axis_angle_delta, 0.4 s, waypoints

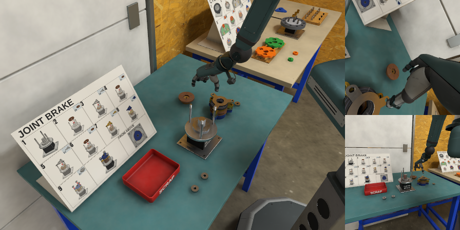R 415 424 110, 22 -7 -97, 40 92 2, 57, tips 15 -2 124, 15 96 125, 6 43 74. Base. Camera -464 643 790, 73 -7 -69, -10 -100 0

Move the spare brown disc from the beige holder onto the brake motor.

position: 3.5 6.1 -0.6; rotation: -0.21 -0.56 0.80 13.8; gripper: 5.7; thumb: 0.0 0.1 0.0; middle: 0.0 0.0 0.0
